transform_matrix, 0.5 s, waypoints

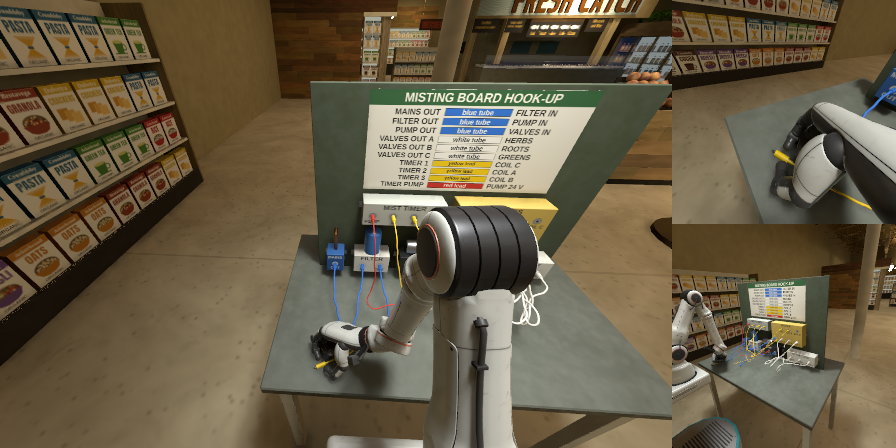R 377 219 782, -30 36 -88, 77 64 0, 10, tips 24 44 155, 25 89 157, 9 61 105, -14 57 94, -31 56 84. Base. Camera 29 161 1584, 81 3 -59, 4 -100 0
matrix: -0.563 0.770 -0.299 0.377 0.680 0.638 0.362 0.219 0.469 0.001 -0.883 0.782; gripper: 0.010; thumb: 0.024 0.044 0.155; index: 0.025 0.089 0.157; middle: 0.009 0.061 0.105; ring: -0.014 0.057 0.094; little: -0.031 0.056 0.084
base: 0.000 0.000 0.000

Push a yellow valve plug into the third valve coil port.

matrix: -0.565 0.770 -0.296 0.377 0.680 0.638 0.362 0.219 0.468 0.003 -0.884 0.779; gripper: 0.002; thumb: 0.024 0.050 0.155; index: 0.026 0.084 0.157; ring: -0.014 0.057 0.093; little: -0.030 0.055 0.084
